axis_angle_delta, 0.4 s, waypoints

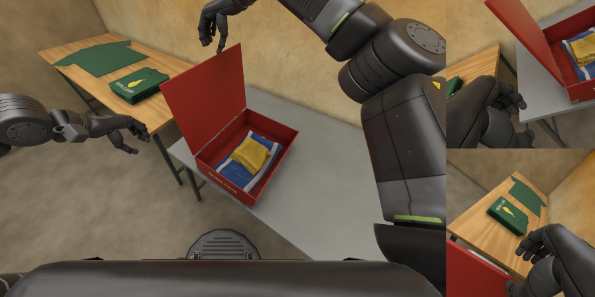R 630 38 418, 12 17 -98, 59 78 21, 41, tips 15 19 125, 21 75 125, 4 75 126, -12 75 122, -28 77 109. L 364 258 242, 1 -20 -98, -91 41 -9, 32, tips 15 -23 124, 21 -70 126, 4 -70 125, -13 -70 122, -28 -72 110. Base. Head 0 52. Camera 79 2 600, 60 0 -80, 0 -100 0

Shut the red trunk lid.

right position: 2.6 -2.1 -0.6; rotation: -0.89 0.46 -0.03 0.8; gripper: 2.7; thumb: 0.0 0.7 0.0; index: 0.0 -0.5 0.0; middle: 0.0 -0.6 0.0; ring: 0.0 -0.6 0.0; little: 0.0 -0.6 0.0
left position: 0.0 0.0 0.0; gripper: 3.2; thumb: 0.0 0.1 0.0; index: 0.0 0.0 0.0; middle: 0.0 0.0 0.0; little: 0.0 0.0 0.0
base: 0.0 0.0 0.0
head: 0.0 -0.1
